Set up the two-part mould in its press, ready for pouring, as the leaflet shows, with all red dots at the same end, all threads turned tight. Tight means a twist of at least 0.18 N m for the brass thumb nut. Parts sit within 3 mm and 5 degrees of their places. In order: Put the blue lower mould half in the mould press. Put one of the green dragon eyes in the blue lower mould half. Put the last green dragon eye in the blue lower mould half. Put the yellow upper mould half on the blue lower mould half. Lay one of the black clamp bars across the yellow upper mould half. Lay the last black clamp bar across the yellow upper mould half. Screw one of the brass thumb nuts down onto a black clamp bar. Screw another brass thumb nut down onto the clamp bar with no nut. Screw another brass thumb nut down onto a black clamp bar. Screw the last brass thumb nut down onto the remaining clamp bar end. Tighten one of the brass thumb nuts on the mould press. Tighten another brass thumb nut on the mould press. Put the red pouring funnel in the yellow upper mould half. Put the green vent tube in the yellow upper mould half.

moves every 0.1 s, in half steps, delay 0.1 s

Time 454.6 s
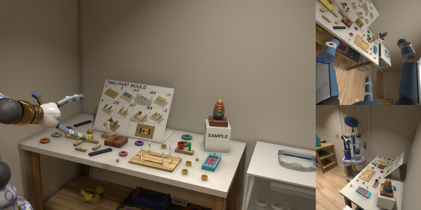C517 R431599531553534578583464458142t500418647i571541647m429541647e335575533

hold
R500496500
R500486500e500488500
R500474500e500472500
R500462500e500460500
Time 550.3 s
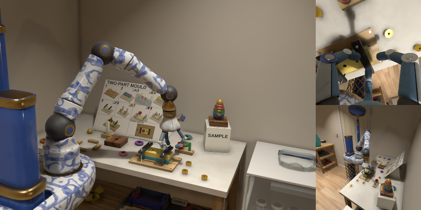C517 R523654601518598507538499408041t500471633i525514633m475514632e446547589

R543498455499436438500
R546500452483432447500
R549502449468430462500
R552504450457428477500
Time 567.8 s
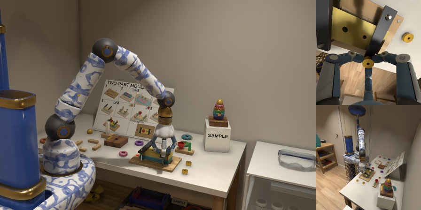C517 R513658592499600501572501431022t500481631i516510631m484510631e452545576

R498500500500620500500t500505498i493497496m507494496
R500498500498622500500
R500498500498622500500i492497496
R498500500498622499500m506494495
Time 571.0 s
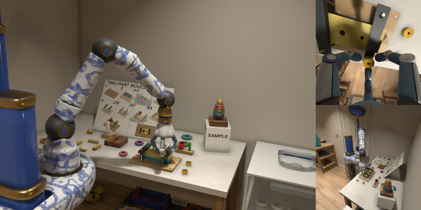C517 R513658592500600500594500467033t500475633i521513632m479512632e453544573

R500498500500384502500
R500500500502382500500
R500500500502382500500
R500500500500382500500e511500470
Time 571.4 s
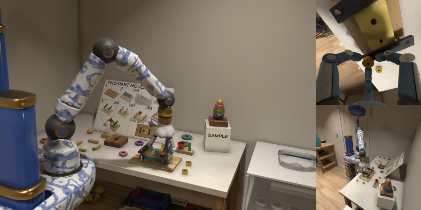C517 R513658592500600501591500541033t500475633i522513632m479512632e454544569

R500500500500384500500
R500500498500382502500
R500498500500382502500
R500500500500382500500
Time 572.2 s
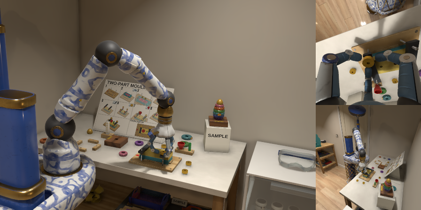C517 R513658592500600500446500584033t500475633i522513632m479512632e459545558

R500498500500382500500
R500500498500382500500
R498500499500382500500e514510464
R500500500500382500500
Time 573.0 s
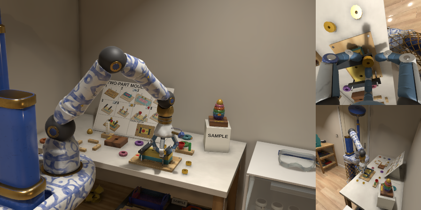C517 R513657592500600500408500462033t500475633i522513632m479512632e463549548

R500498500500500500500
R500500500
Rt500503500i498499501m502499501
R500500500500502500500t500506500i496498501m504498501
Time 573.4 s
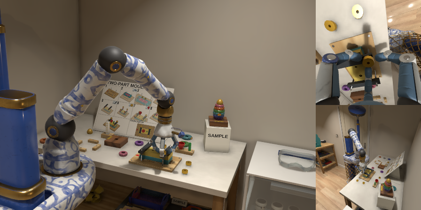C517 R513657592500600500408500462031t500476633i521512633m479512633e463549548

R500500500500504500500i496497500m504498500
R500500500500508500500t500501500i498498500m502499500
R498500500500516500500t500501499i497498498m503498498
R498500500500554500500t500504497i493496495m508496495
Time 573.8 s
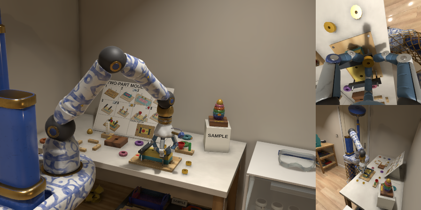C517 R513657592500600500405500468025t500479633i518510633m482510633e463548548

R500500500500596500500t500508495i489494492m512493492
R500498500500618500500t500508495m510494493
R500498500500622500500i491495494m508494494
R500498500500622500500t500506496i491496495
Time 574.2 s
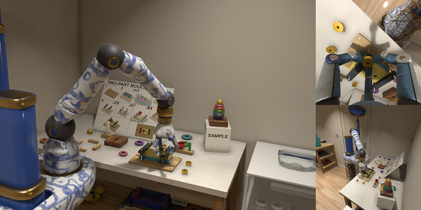C517 R513658592500600501410500543021t500481631i516509631m485509631e460546554

R500498500498622500500i492496496m507495495
R500498500498622500500t500505497i493496496
R500498500498622500500
R500498498500622498500m506496496
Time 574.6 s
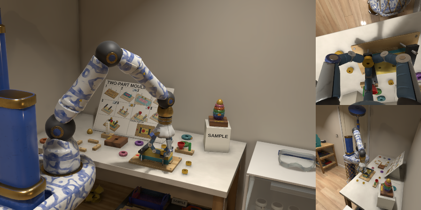C517 R513658592499600500488500599021t500480631i516509631m485509631e458545561

R500498498500620498500i494497496
R498498499500622500500t500504497
R500498498500622500500t500504498i494497497m506495496
R498498500500622500500e494498518
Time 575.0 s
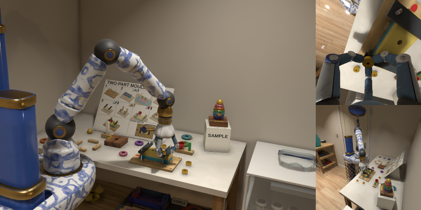C517 R513658592500600500561500579021t500481631i516509631m485509631e456544566

R498498500500622500500m505495496
R498498500500622500500
R498498500500622500500i495497497
R498498500500622500500
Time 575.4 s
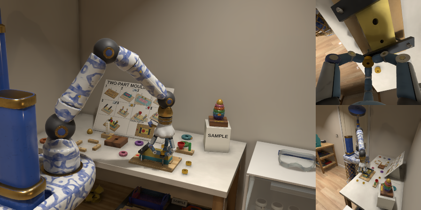C517 R513658592499600501600501502021t500480632i516509631m484509631e454544570

R498498500500620500500
R498498500498622500500
R498498500498622500500
R498500500500622500500
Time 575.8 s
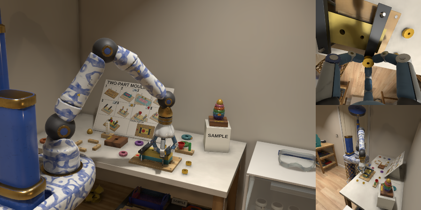C517 R513658592499600501564501423021t500480632i516509631m484509631e452545576

R498500500500622498500
R498498500498622499500e491504521
R499498502498622500500
R500498502500622500500
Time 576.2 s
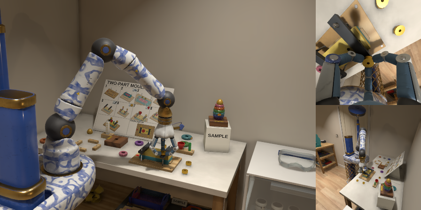C517 R513658592499600501481501402021t500481632i516509631m484509631e451546581

R500498500500620498500
R498498500498622499500
R500498500498614500500
R500498500500572500500
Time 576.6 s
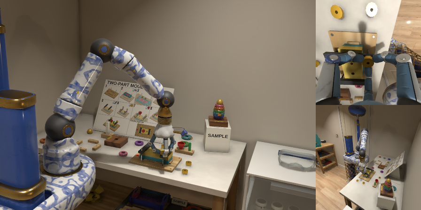C517 R512658592499600501410499457021t500480632i516509631m484509631e448547587

R500498500500528500500
hold
hold
R500498500500496500500t500503498i496498498m504497498
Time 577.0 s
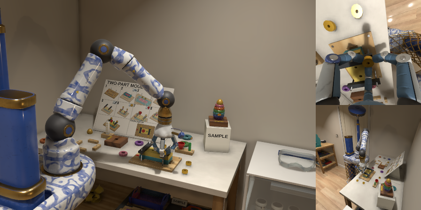C517 R512659592499600501407499462021t500480632i516509631m484509631e448547588

R500498500500490500500t500501499i499499499m501499499
R500498500500472500500t500499500i501500500m499500500
R500498500500448500500t500499500i501500500m499501500
R500500500500418500500t500498500i502501500m499501500
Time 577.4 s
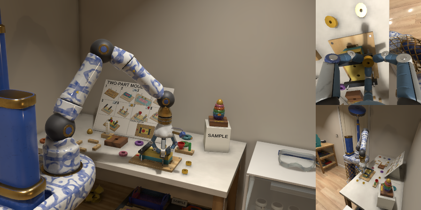C517 R512658592499600501417500444024t500479632i518510632m483509632e448547587

R500500500500396500500t500498500i502501500m498502500
R500500500502388500500t500497500i503501500
R500500500502386501500i502501500m498501500
R500500500500384502500m498501500
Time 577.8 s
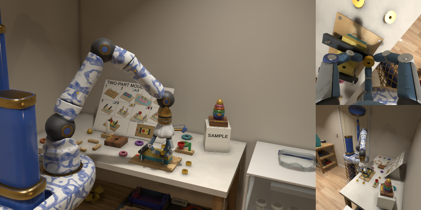C517 R512658592499600501481501402030t500476632i520511632m481511632e450546581

R500500500500384500500i501501500
R500498500500386500500m498501501
R500498500500392500500
R502500500500432500500e509498477
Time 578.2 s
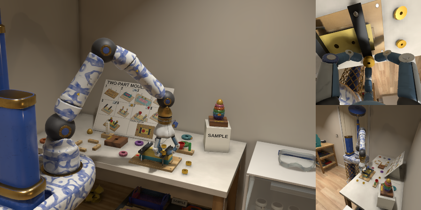C517 R513658592499600500560501420032t500475632i521512632m479512632e452545577

R500500500502474500500
hold
hold
R500500500
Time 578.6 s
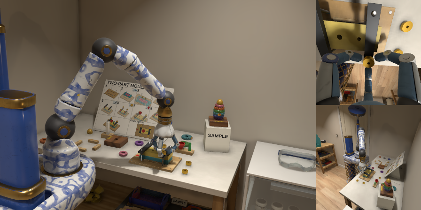C517 R513658592500600501569501427033t500475632i521512632m479512633e452544574

hold
R500502498
hold
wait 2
R500500500498502500500t500505501i496498501m504498500
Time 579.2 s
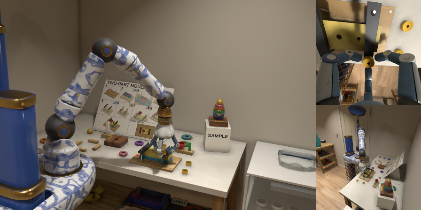C517 R513658592500600501568501427033t500476632i521512632m479512633e452544574

R502500500499504502500
R500500500500506502500t500505500i496498500m505498500
R500500500500516500500t500501499i498499499m502499499
R500500500500548498500t500503497i494497496m506497496
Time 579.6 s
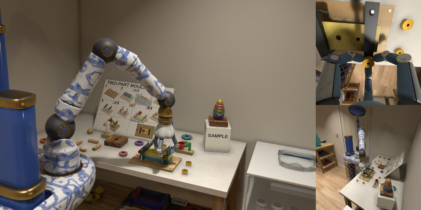C517 R513658592499600501564501423024t500480633i518510633m483510633e453545575

R500500500500582498500t500507495i489494492m510494493
R500500500500598500500t500508495i488494492m511493492
R500498500500602500500i490495493m509493493
R500498500500602500500i490496494m508494494
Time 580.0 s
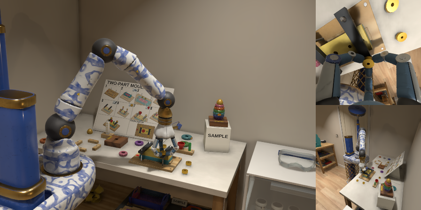C517 R513659592499600501494501400021t500481631i516509631m485510631e451545579

R500498500500602498500t500506497i491496495m508494495
R500498500500602498500t500505497i492496495m507494495
R500498500500604500500
R500498500500604500500t500505498i493497496m506495496
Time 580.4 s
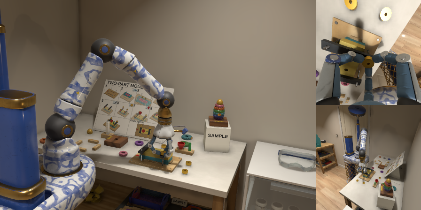C517 R513659592499600501434501425021t500481631i516509631m485510631e449546585

R500498500498596500500
R500498500498560500500t500504497m505495496
R500498500500522500500t500504497i494498496
R500498500500504500500t500504498i494498497
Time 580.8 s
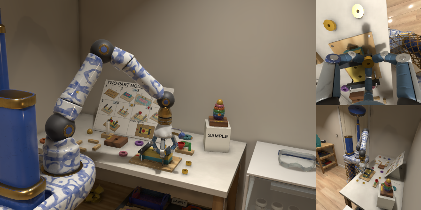C517 R513659592499600501407500462021t500481631i516509631m484509631e448548589

hold
Rt500502499i497499498m502497498
hold
hold
R500498500m503496498
Ri496498497m504496497
Rt500503498
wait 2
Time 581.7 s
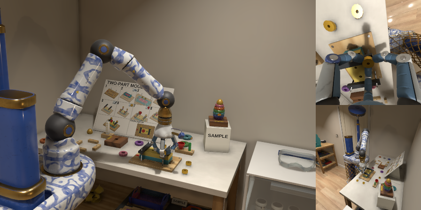C517 R513659592499600501407500462022t500480632i517509631m483509631e448548589

R500496500500502500500t500501499i498499499m502498499
Rt500500501i500500501m500500501
R500498500t500499500i501500500m499500500
Rt500498500i501501500m499501500
Rt500498499i502501499m498501499
R500496500t500497499i503502499m497501499
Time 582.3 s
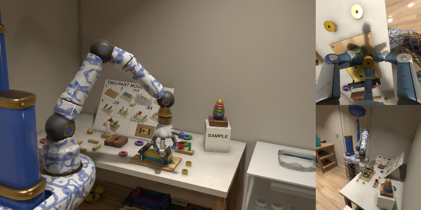C517 R513659592499600501407500463026t500478632i518510632m482510632e448548589

R500482500500498500500t500494500i506503500m494503500
R502464500501492498500i505503501m495504501
R513454493503468485500t500496501m496503501
R529456485504440474500i502502501
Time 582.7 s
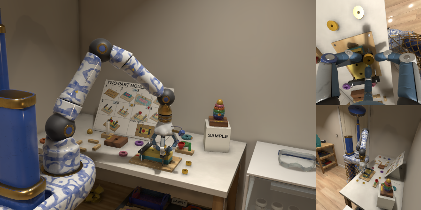C517 R513654592501600502409502458037t500473632i523513632m477513632e445544585

R542480477500420473500
R550508478493412479500
R553528479488408486500
R552534477484406494500
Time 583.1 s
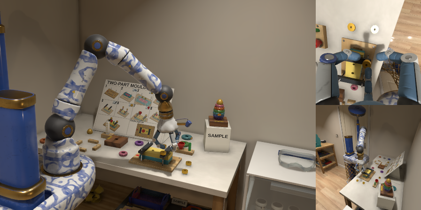C517 R523651588516598506449513415040t500471632i525514633m476514632e448543579

R550538478483406504500e570534485
R549540480483410514500
R543542481486424520500
R534540486493442520500
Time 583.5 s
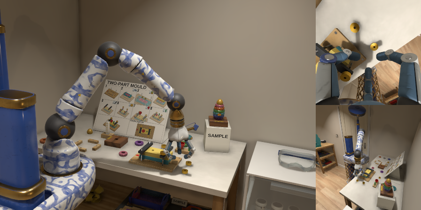C517 R533659583508600503512502401040t500471632i525514633m476514632e463552577

R521534493495464514500
R511528495499480506500
R502514500
R500504500
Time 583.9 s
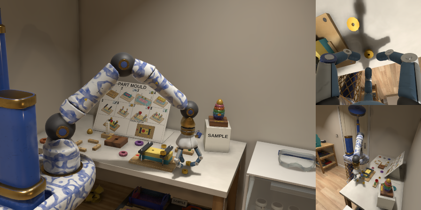C517 R537666581499600501536502407040t500471632i525514633m476514632e471558576

hold
hold
R500510500
R500522500
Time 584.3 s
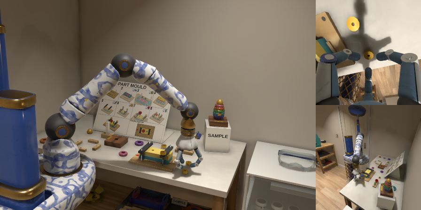C517 R537666581499600502536502407040t500471632i525514633m476514632e471559576

R500530500
R500530500
R500526500
R500516500
